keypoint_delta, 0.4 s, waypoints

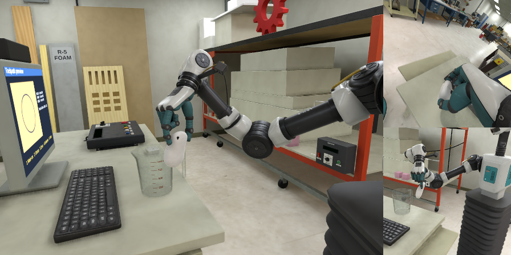R -41 167 611, 3 99 -16, -72 -9 -69, 31, tips 15 15 124, 15 77 125, 6 44 63, -10 43 56, -22 41 52. Camera 360, -1 22 97, 100 4 0

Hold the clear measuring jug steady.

R468449554492496462509495489t501508499i501492499m500500500r500500500l501499501
